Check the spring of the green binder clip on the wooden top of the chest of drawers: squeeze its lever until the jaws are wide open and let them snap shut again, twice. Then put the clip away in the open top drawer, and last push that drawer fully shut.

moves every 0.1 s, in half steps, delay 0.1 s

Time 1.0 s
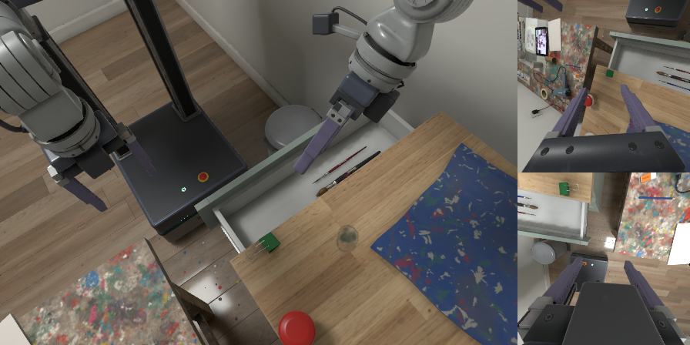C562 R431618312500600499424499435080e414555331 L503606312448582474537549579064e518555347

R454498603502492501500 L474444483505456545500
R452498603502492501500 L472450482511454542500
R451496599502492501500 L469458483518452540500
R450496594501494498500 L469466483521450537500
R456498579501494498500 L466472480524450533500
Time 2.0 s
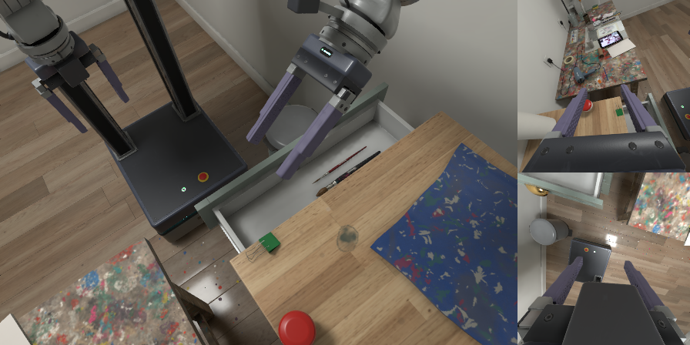C562 R414618345500600500430500429080e395555363 L488591302440557443440516579064e508555356

L483470485508464531500
R499498502 L490474491504476524500
L495480495500486515500
hold
L498496499499498502500
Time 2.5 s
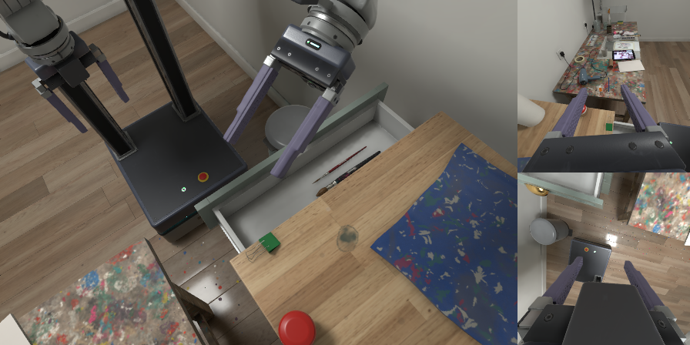C562 R414618345500600500430500429080e395555363 L486586300443549434424500566064e504555360

R500498500500498500500
hold
L499498502
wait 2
R498498501
L499498502
hold
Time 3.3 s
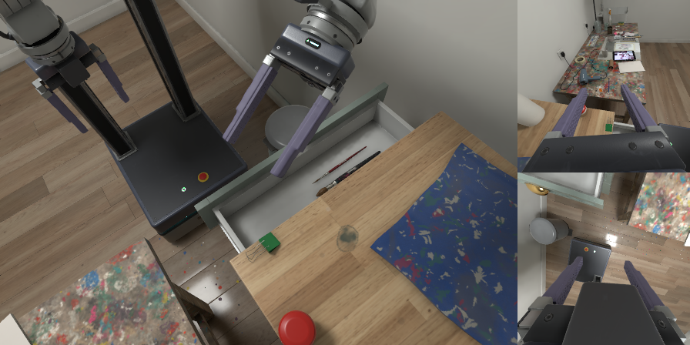C562 R414618345500600500430500428080e395555363 L486586300443549434424500566064e504555360

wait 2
R500502500 L498500499
R500508500 L498506499
R500516500e502518501 L498516501e500518500
R499526502e502528501 L499526502e500528500
R498536501e500538500 L499536502e500538500
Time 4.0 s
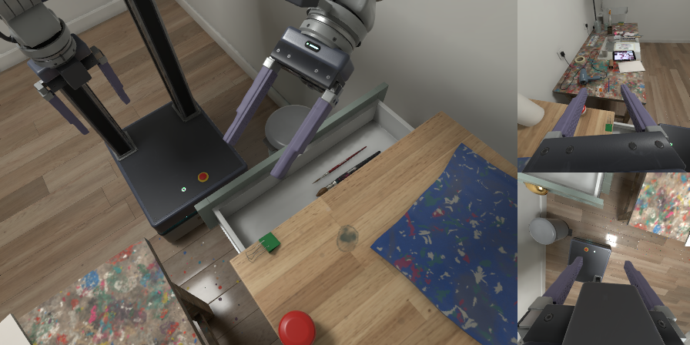C562 R414620345500600500430500428080e395558363 L485588300443549434424500566064e504558360

R498546499e500544500 L500546500e501544498
R500554500e502548499 L500554500e499548498
R500560500e502548499 L498558499e499548496
R500558500e502548501 L498554499e499548498
R498558499e500548500 L498552499e499548498
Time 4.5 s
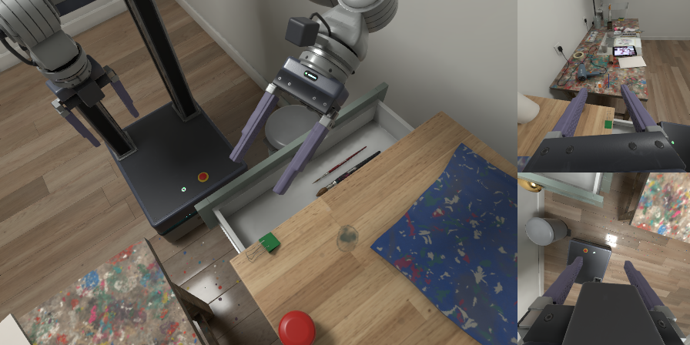C562 R414631345500600500430500428080e395570363 L485600300443550434424500566064e504570359

R499560502e500548500 L499554502e501548498
R499560502e500548500 L499552502e500548500
R500560500e502548501 L499550502e500548500
R498558499e500548500 L500550500e501548498
R498558499e500548500 L500552500e501548498
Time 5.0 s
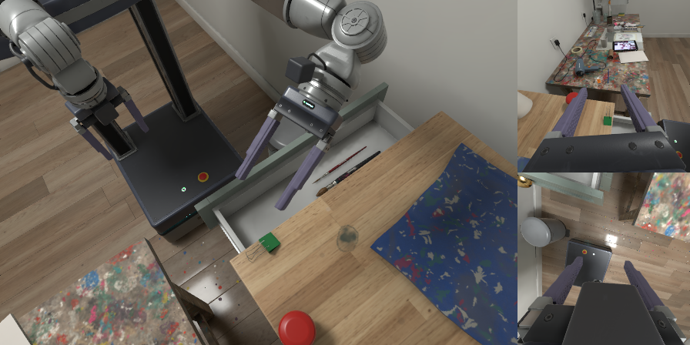C562 R414644345500600500430500428080e395582363 L485613300443550435424500566064e504582360

R499560502e500548500 L500552500e501548498
R500560500e502548501 L498552499e500548500
R500558500e502548501 L498550499e500548500
R500562500e500548500 L498554501e498548499
R499560502e500548500 L499552502e500548500
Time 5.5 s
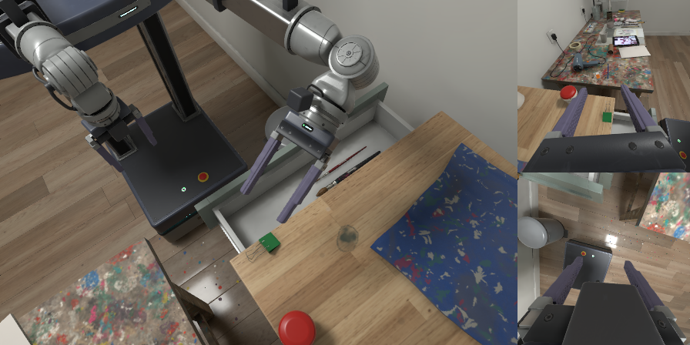C562 R414656345500600500430500428080e395595363 L485625300443550434424500566064e504595359

R499558502e500548500 L499550502e500548500
R498560499e500548500 L500550500e501548498
R498558499e500548500 L500550500e501548498
R500560500e502548501 L500552500e501548498
R499560502e502548501 L500552500e500548500
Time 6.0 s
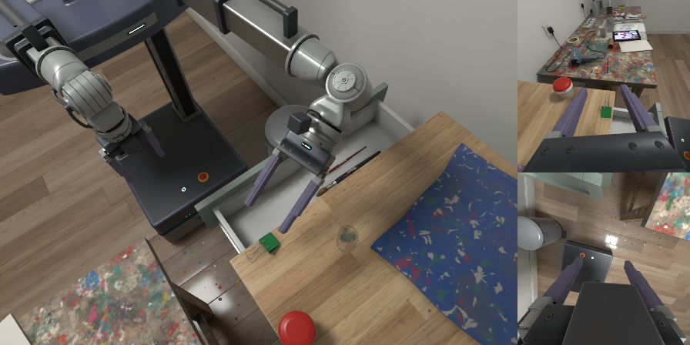C562 R413669345500600500430500428080e395608363 L485638300443550434424500566064e504608359

R500558500e502548501 L500552500e500548500
R498558499e500548500 L499550502e500548500
R500554500e501548498 L498546501e499548502
R499544502e502546501 L498538501e501546502
R499532502e502534501 L500526500e502534501
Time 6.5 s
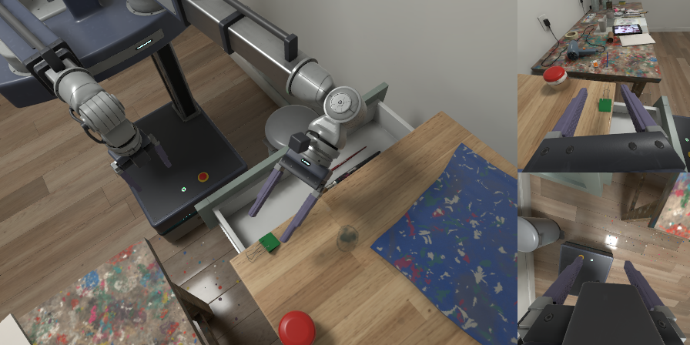C562 R414681345500600500430500428080e395620363 L485650300443549434424500566064e504620360

R498518499e500520500 L500514500e502520501
L500504500
hold
hold
hold
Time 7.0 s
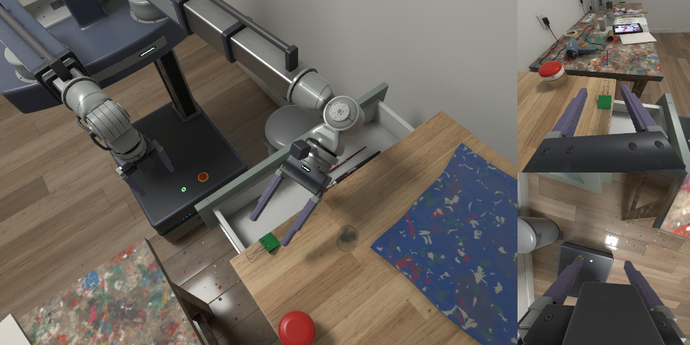C562 R413685345500600500430500428080e395622363 L485653300443548434424500566064e504622360

L495498497500500500460
L488500491500500500460
L481500485502500501460
L479502480502500499500
L475504477503500497460
L474508474503500497460
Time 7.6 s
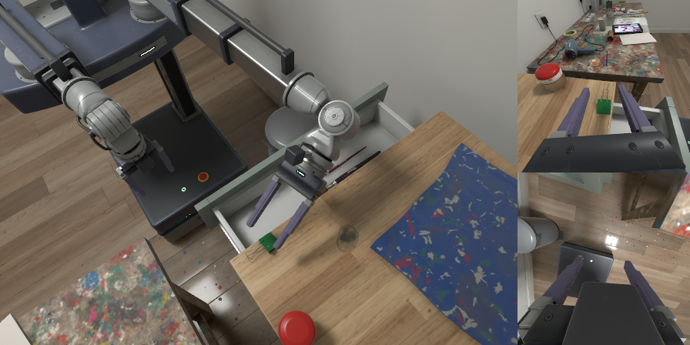C562 R413685345500600500430500428080e395622363 L482653297443549434425500566045e501622356

L475510477505500495460
L479512480505500495500
L483512485505500495500
L489512489505500495500
L491516494508500492500
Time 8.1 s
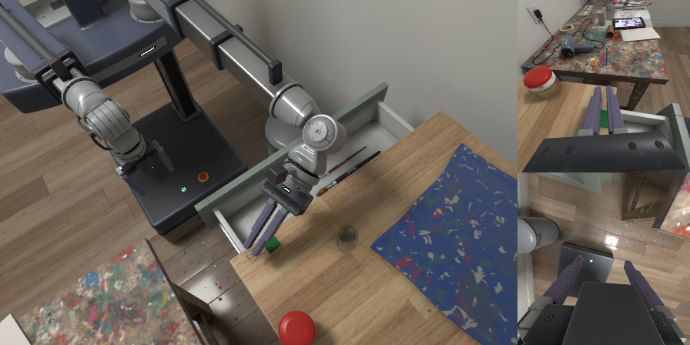C562 R413685345500600500430500428080e395622363 L477657291445554437425500566000e496622350

L495522497509500490500
L497526497511500489500
L497526497513500489500
L497530495513500489500
L497530497513500489500
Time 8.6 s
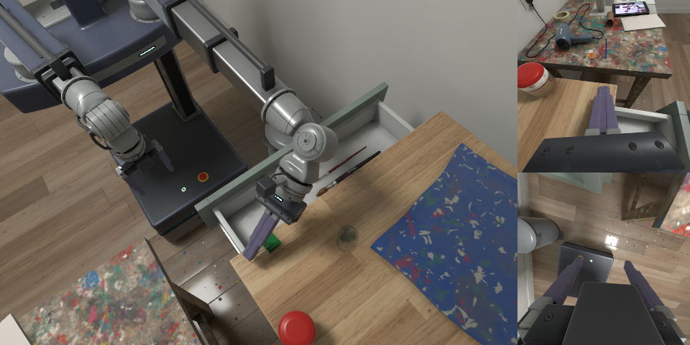C562 R413685346500600500430500428080e395622363 L475662290449563441424500565000e492622347

L499524498511500490500
L499520498510500492500
L499516498
hold
R503502497
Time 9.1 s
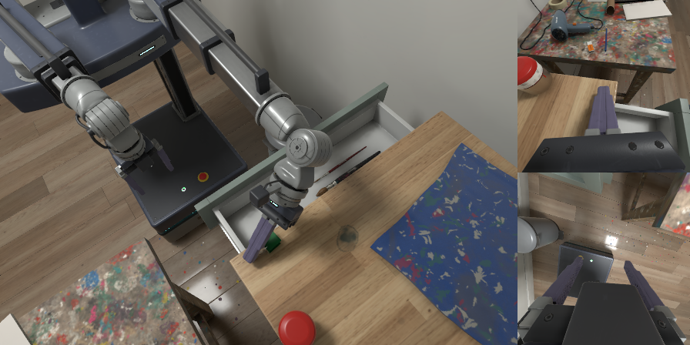C562 R413684346501600500430500428080e395622363 L475664290452568444424500565000e491622345

hold
hold
L501490502494502507500
L505466505484502514500
L507458506481500518500
L505466503486500513500
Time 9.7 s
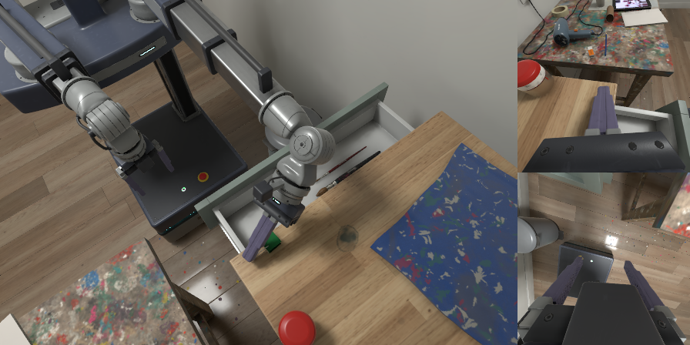C562 R413685345500600500430500428080e395622363 L476660291448560439424500565000e494622349

hold
L499498502501500498500
L498512499505500495500
L498518499508500492500
L497522497511500490500
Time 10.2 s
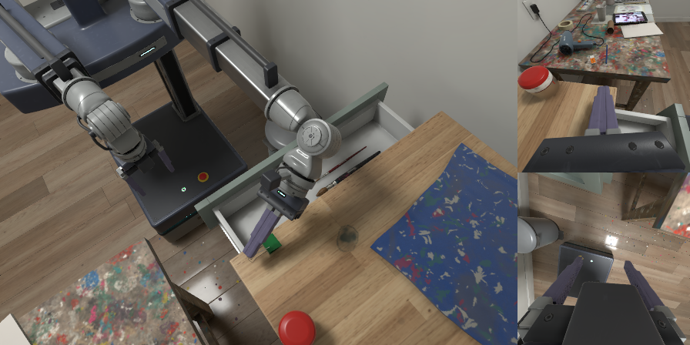C562 R414685345500600500430500428080e395622363 L476659291447558438424500565000e494622349

L497526497513500489500
L497530497513500489500
L499530498513500489500
L499524498511502490500
L498520499508502492500
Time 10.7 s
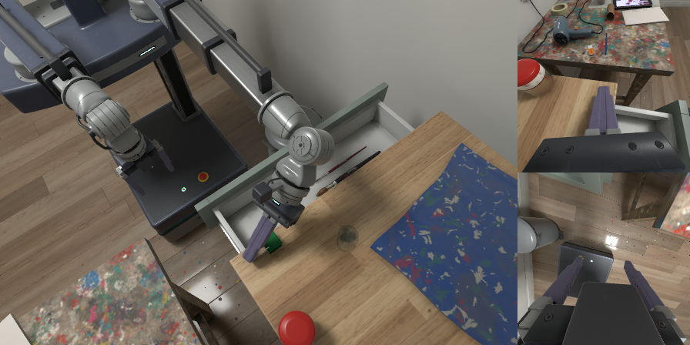C562 R413685346500600500430500428080e395622363 L475664290451566443424500565000e491622345

hold
hold
L499514498
hold
hold
L501490502496500507500
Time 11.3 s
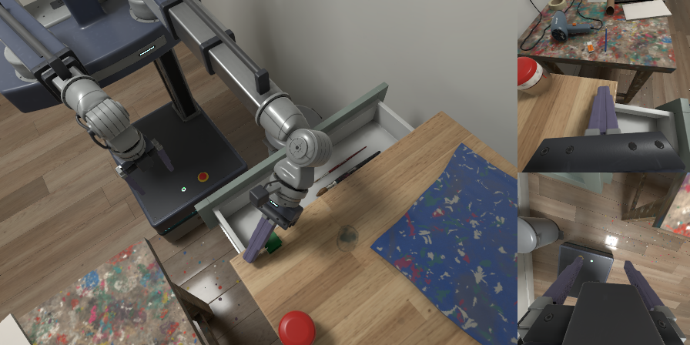C562 R413685346500600500430500428080e395622363 L475664290452567444424501565000e491622345

L505468505486500515540
L507458506481500518540
L507464504484502512540
R500498500 L511478507492502508540
L517488515497500503540
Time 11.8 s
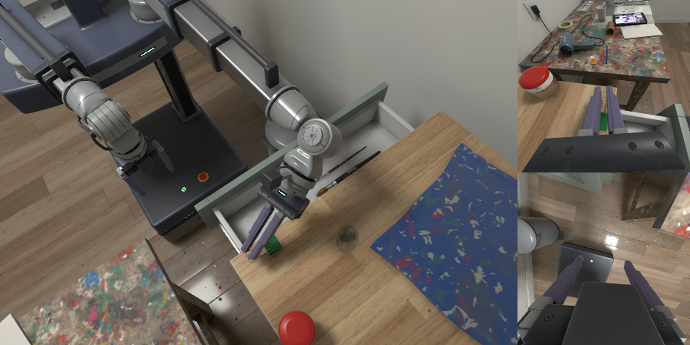C562 R414685345500600500430500428080e395622363 L477657291445554437425500566018e496622351

L525496523500500500540
L528500526501500498533
L527504524502500499500
L520504518503500497500
L510504509
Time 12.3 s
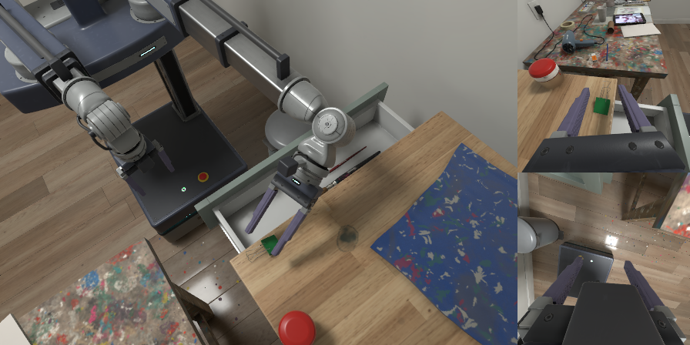C562 R414685345500600500430500428080e395622363 L483657297446555437424500565060e501622355

hold
L499498502
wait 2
L501508498505504497500
L503518495510506494500
L504530493513508489500
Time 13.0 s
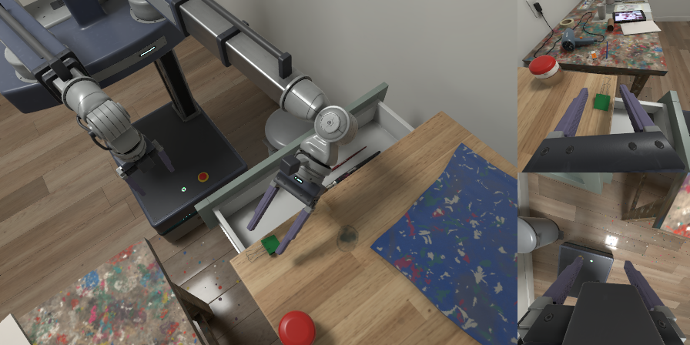C562 R413685345500600500430500428080e395622363 L484659297446558439425500567060e502622353

L501534496516506486500
L499530498514504485500
L500522500511502489500
L500512500
hold
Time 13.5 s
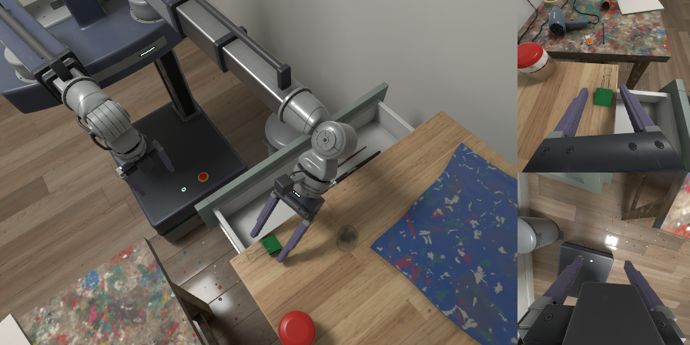C562 R413685345500600500430500428080e395622363 L484666296450569448428500569060e500622348

hold
L500498500500500500460
L500498500500500500460
L500498500500500500460
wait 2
L499498502500500500460
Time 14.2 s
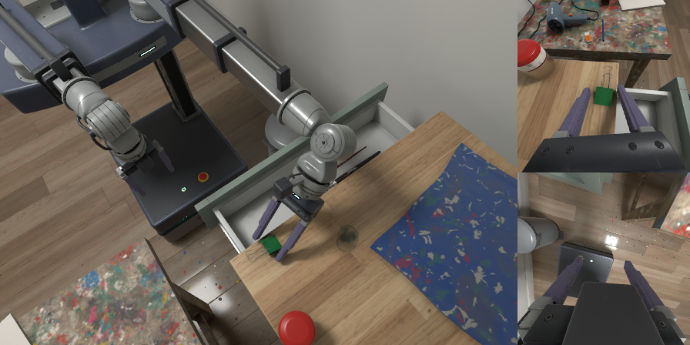C562 R413685345500600500430500428080e395622363 L484666296450570449428499569042e500622348

L499498502500500500460
L499498502500500500465
hold
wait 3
L498488499495500503500
L498476499490500508500
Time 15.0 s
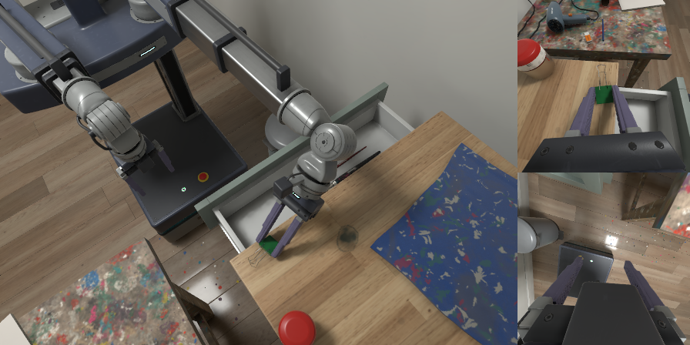C562 R414685345500600500430500428080e395622363 L484666296449569448428500570031e500622348

L498460506484502514500
L493452517481504518500
L478460542486512515500
L463478567494518509500
L459506576503518497500
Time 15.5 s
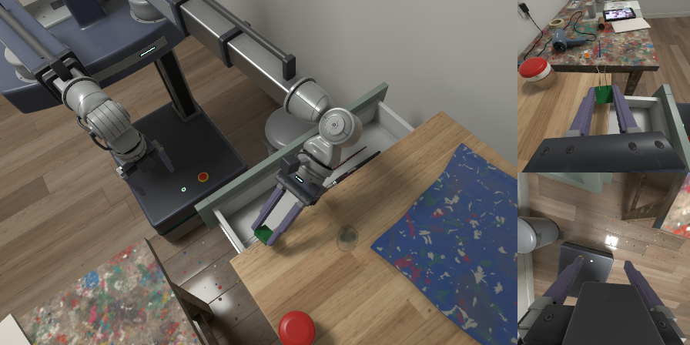C562 R414685345500600500430500428080e395622363 L480658303439556445433500574031e502622357

L460526572509512488500
L470532552512506485500
L480526536512504487500
L491516516
hold
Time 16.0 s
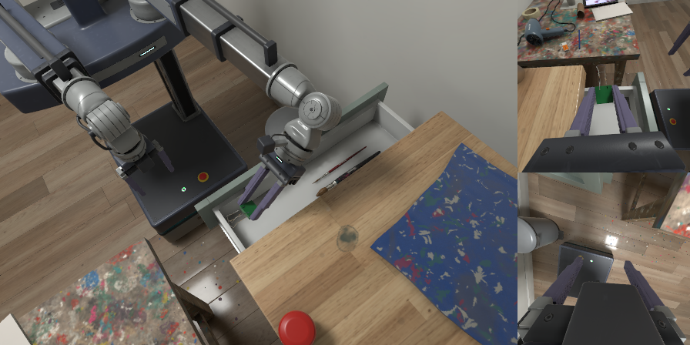C562 R413685345500600500430500428080e395622363 L474664315441566453438500578031e494622364

hold
L500498500
hold
L504498507500502500500
L513498520500506500500
L521498529500508500500
L523498531500508500500
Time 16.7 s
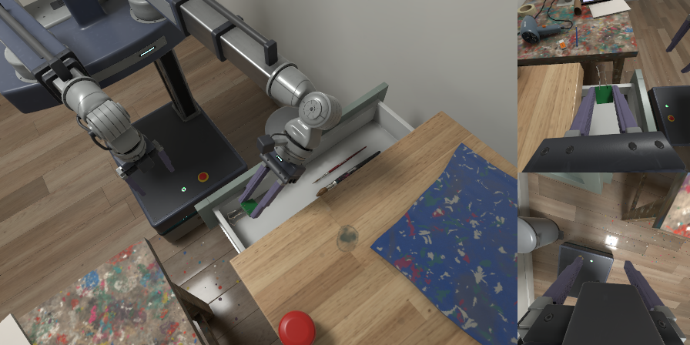C562 R413685345500600500430500428080e395622363 L476664318440566455440500580031e497622365

L517498523500506500500
L509498513
hold
hold
hold
